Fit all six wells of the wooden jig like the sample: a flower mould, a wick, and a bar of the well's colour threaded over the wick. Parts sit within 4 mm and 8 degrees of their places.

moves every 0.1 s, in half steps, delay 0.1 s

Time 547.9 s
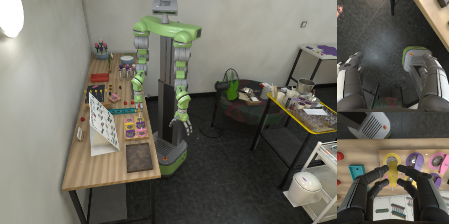C536 R448751602499600500519500402016t519484647i518517646m482516647r482484647e449700678 L527745539500600500420500560126t518574647i518426647m482426647r482574647e528700614

hold
hold
hold
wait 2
R499500505
hold
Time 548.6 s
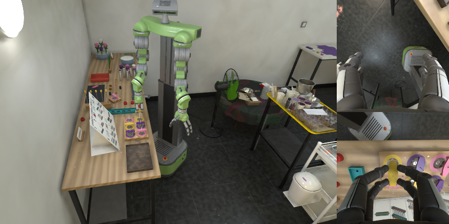C536 R448752602501600500519500402016t519484647i518517646m482516647r482484647e449700679 L527745539500600500420500560126t518574647i518426647m482426647r482574647e528700614

hold
hold
R499508503
R499516503
R499524503
R499530503
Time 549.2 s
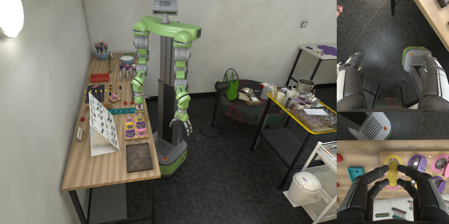C536 R448755602501600500520500402016t519484647i518517646m482516647r482484647e449701679 L527745539500600500420500560126t518574647i518426647m482426647r482574647e528700614

R501530502498500501500
R499528503
R499522503
R499516503
R499508503
